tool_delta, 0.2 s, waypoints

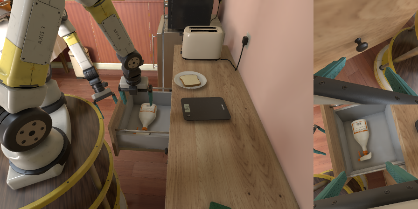R -100 570 717, 2 97 24, 100 0 -10, 110. L -301 808 913, 38 83 -41, -74 0 -68, 110. Camera 1453, -2 63 77, 100 2 0

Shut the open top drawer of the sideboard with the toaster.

R500500500500500500500 L501499501
